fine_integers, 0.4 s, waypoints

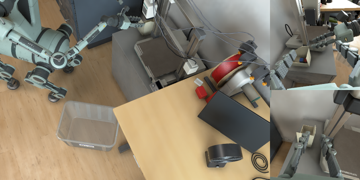R 695 226 678, 62 64 -46, 72 -70 0, 34. L 609 294 758, 74 -56 -36, -55 -82 14, 116. Camera 850 -812 1794, -4 46 -88, 96 27 9
69475,22635,67807,-21957,-9244,-13343,3421,60893,29418,75803,22164,-5597,14373,11600

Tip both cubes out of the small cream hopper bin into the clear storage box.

70401,23431,67105,-21946,-9215,-13376,2521,60893,29414,75799,22160,-5598,14372,11600
